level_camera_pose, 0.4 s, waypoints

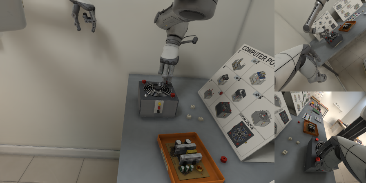R 157 325 678, -2 100 -4, -36 -4 -93, 23, tips 15 31 134, 25 70 136, 7 70 135, -11 44 72. L -225 166 831, 0 100 0, -100 0 9, 31, tips 13 -18 134, 16 -84 136, 7 -47 80, -11 -43 71. Base. Camera 438, 3 50 86, 100 -7 0
R539581419498600496464496407023t500500500i500500500m500500500r500500500 L444541458500600500400500509031t500500500i500500500m500500500r500500500 B500500500

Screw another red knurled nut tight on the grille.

R539582420498600496459496409009t501506500i500493500m500494500
